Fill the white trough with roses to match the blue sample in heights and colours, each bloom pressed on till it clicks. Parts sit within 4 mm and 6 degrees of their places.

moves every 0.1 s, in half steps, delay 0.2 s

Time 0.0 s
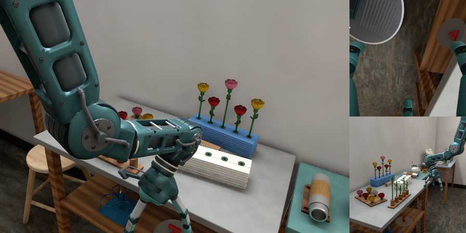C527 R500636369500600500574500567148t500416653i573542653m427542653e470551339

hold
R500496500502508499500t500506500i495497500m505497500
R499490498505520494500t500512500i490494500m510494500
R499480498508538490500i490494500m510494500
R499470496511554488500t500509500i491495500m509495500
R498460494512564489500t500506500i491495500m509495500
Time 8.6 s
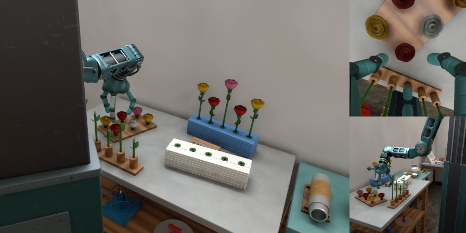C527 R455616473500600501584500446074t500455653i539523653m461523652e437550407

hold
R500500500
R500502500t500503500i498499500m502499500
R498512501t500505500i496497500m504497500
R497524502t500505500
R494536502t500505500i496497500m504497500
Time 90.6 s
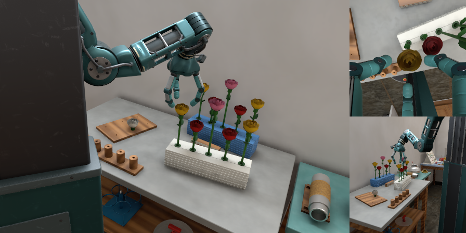C527 R511581443501600501530501405062t500461652i534520652m466519652e459546400

R409502480498492501500
R412510480499492503500
R430510482499494503500
R453508488498496501500
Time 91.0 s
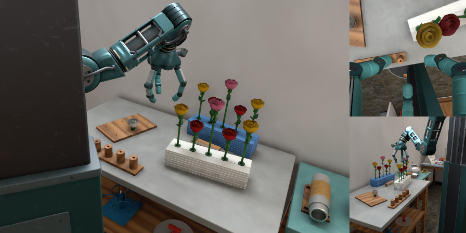C527 R493580439501600500535500407062t500461652i534520652m466520652e446551396

R478506496500498500500
R493502500
R500500500
hold
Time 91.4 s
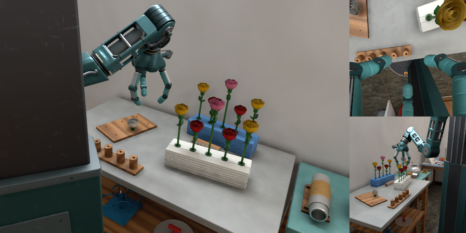C527 R486581437501600500537500407062t500461652i534520652m466520652e440553394

hold
hold
hold
hold
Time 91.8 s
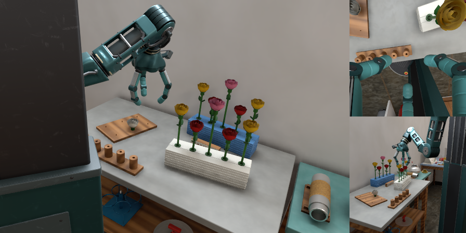C527 R486581437500600500537500407062t500461652i534520652m466520652e440553394

hold
hold
hold
hold
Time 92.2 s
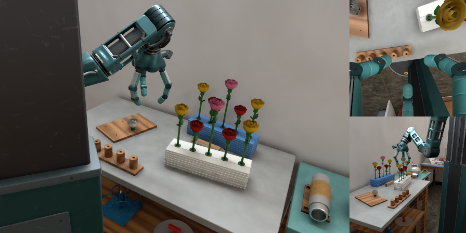C527 R487581437500600500537500407062t500461652i534520652m466520652e440553394

done
